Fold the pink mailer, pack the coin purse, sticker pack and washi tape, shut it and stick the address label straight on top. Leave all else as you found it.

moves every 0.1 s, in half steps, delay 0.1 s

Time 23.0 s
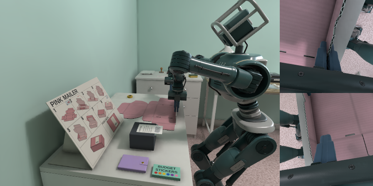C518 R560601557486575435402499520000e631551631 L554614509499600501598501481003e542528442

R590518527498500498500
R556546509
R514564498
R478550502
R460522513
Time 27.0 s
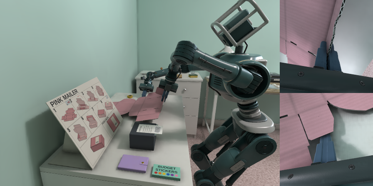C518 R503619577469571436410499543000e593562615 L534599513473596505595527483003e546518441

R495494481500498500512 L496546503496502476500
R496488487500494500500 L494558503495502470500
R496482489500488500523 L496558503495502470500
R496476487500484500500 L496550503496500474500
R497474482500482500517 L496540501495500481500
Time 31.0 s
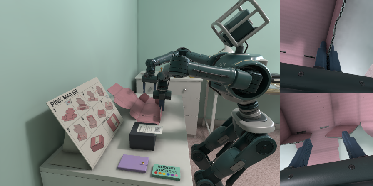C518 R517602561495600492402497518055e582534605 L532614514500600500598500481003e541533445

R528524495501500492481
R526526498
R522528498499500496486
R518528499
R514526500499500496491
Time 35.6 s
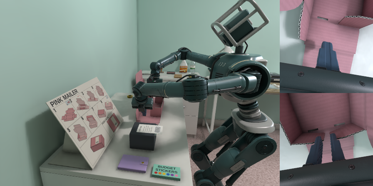C518 R525607560497600492402499519018e584534608 L499609486510587549598500480000e545548411

L425506537526500496500
L465506557532498495500
L502504560530498495500
L527502538518500497500
L536500506508496499500
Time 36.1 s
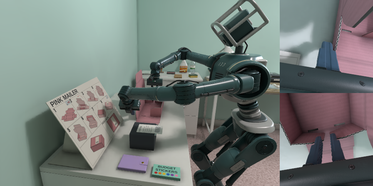C518 R525607560497600492402499519018e584534608 L488610496514575565598500480000e543557420

L539500493500482500500
L542502495498464500500e529472424
L543502505498450500500e527458432
L542502511500442500500
L535502516502450500500e512444478
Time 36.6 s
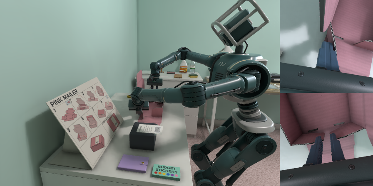C518 R525607560497600492402499519017e585535608 L498610496494575566600501508000e549549404

L525498516502460500500e502436502
L519500517500468498500
L517502515500470498500e495440527
L513502516500468498500e493452532
L513502518500468498500e493486519
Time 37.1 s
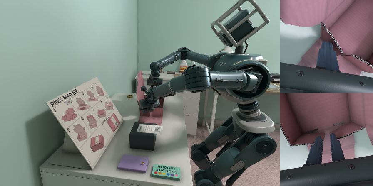C518 R525607560498600492402499519017e584534608 L504610499472574561591501541000e548534408

L510500523500468498500e492520510
L508500523500468500500e490544504
L502500526500464500500e488554510
L500500535500450500500e479548540
L493498544502440502500e472534570
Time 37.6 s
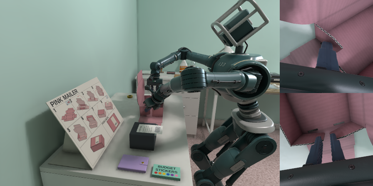C518 R525607560498600492402499519018e584534608 L506611505456575549575500566000e545543412

L486498547502442502500
L479500542502454500500
L475502533500474500500
L475500523
L484502511
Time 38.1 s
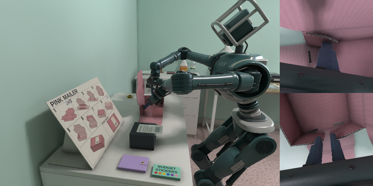C518 R525607560497600492402499519018e584534608 L502610515440574530545500590000e540547428

L498492500499498496540
L514470485496490489540
L529454469492480479540
L547460453489474471535e506456487
L556480446488472468500e506464489
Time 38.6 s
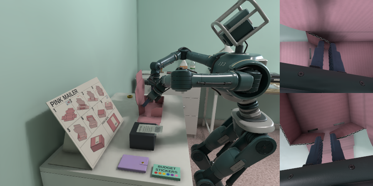C518 R525607560497600492402499519018e584534608 L505604512445581522536499593021e541541427

L554496448489474471500
L540504459492482479500
L521506478
L507504493497498496500
hold
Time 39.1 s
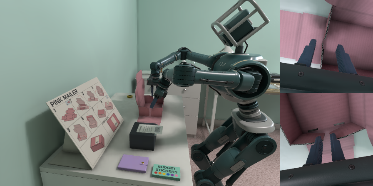C518 R525607560497600492402499519018e584534608 L515603502458590509521499598042e542538424

hold
L490526500
L482550501500498500485
L478562502500496500500
L476556504500496500460
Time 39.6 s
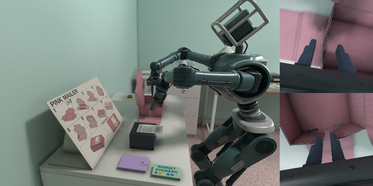C518 R525607560497600492402499519018e584534608 L513609502458591508519500598036e541543426

L481544505
L486528502500498500500
L494514501
hold
hold
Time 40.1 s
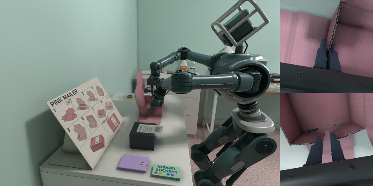C518 R525607560497600492402499519018e584534608 L510617503458591508518500598003e540547428

R502482512494498499483
R502454526488500500500
R501448538474522500500
R500464545462548494500
R499480553456562491500
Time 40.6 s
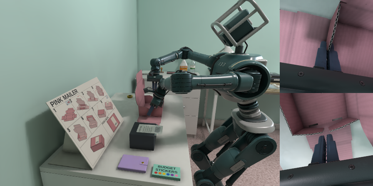C518 R525599565496598479404502529000e593535615 L510617503458591508518500598003e540547427

R495486556456566491500
R495490556456564491500
R495492556456564491500
R496496558456566491500
R496500558456566491500e566524527 L498502498500500500500
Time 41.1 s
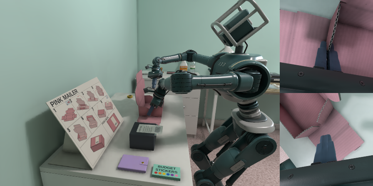C518 R525596580481583448437530571000e609543625 L510617503458591508518500598003e540547427

R496504562456564491500e561520522 L498498498504500499500
R495506566456564493500 L498492498508500499500
R495508564456564493500 L500486498512500498500
R496512558456564491500 L499480496516500497500
R494518546458562491500 L499480496516500497500
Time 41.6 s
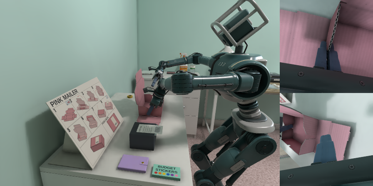C518 R523597596452562438485564576000e625549630 L510615503459590513518494598003e541547423

R493528532462556494500 L499480496516500497500
R493560517477534496500 L500484498514500498500
R490586504 L500488498512500498500
R488570476500502500500
R490536451
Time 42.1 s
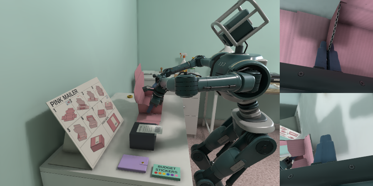C518 R521611601435552444511579561000e626554630 L509611502461589524518482597003e543547416

R488510433 L502504500496500501500
R488504433e475494496 L500510502490500502500
R491504449 L501518504486500502500
R496504466 L501524504482500503500e490494538
R498492476 L501524504480500503500
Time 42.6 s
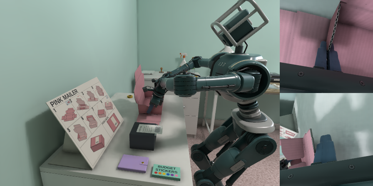C518 R519614587435552445511578561000e621554629 L510614502460590517518489598003e542547422

R496476474500500500510 L501522506482500503500
R494466475500500500509 L498518502488500502500
R496466474500500500520 L498516500
R495470472 L498514498
R495472468500498500521
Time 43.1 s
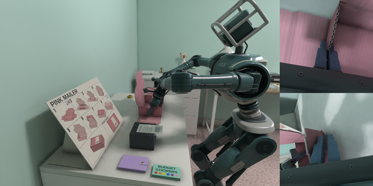C518 R518608580434552445511578561016e620550629 L510617503459591509518499598003e541547427

R494474463
R491478457500500500512
R489486449
R489490449500500500503
R492492453
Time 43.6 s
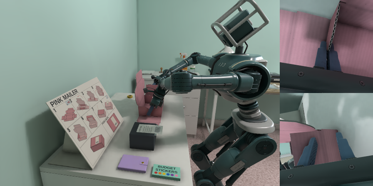C518 R516602569434552445511578561043e614544627 L510617503458591508518499598003e540547428

R493490461
R492496467502500498500
R494502475506498497500
R495504485506498499500
hold
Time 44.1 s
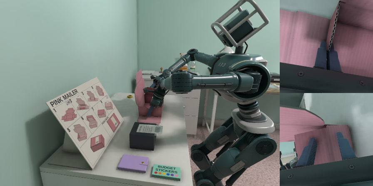C518 R514601561435554446511577563043e607537624 L510617503459591509518498598003e541547427

Re503508504
Re507518507
Re507524507
Re505526505
Re512530508
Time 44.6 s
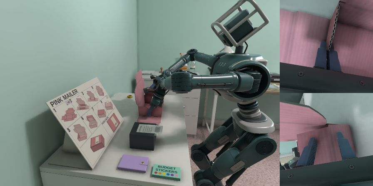C518 R514601561435554446511576564043e609540625 L510617503458591508518499598003e540546428

Re509532507
Re509538507
Re511536506
Re511538504 Le498510502
Re513538504
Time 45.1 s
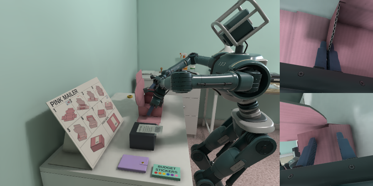C518 R514601560435554446511576564043e611549626 L510617503458591508518499598003e540547428

Re511538502
R500508500504500499503e504532499
R499512492517500495500e489510496
R497516484535500492500
R497524482555500488500
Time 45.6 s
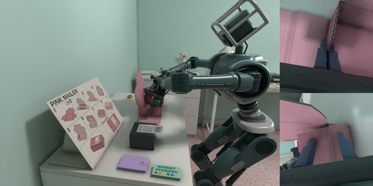C518 R514602560436559451512571569045e610553626 L510617503458591508518500598003e540547428

R496530487567502488503
R496538490571502488500
R497542494567502486493
R498546500559502488500e424488450
R499542506547502492500e442490457
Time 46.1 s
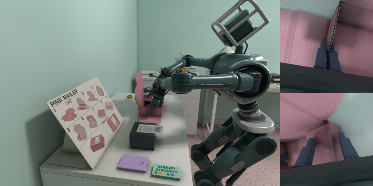C518 R514609556443582491517522596042e591549615 L510617503458591508518500598003e540547428

R499530508527500493500
R499514506511500496500
hold
hold
hold
